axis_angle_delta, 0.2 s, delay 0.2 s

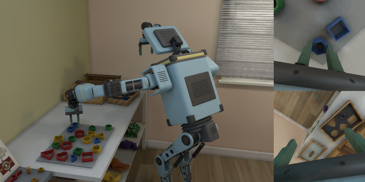R 432 20 411, 0 0 -100, 0 100 0, 110. L 312 723 41, -1 0 -100, 40 91 0, 32. Base. Camera -1164 1330 841, 75 -57 -35, -60 -80 1

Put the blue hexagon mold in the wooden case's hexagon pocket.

right position: 0.0 0.0 0.0
left position: 1.1 -2.9 4.8; rotation: 0.02 -0.10 0.99 1.0; gripper: 2.7
base: 0.0 0.0 0.0
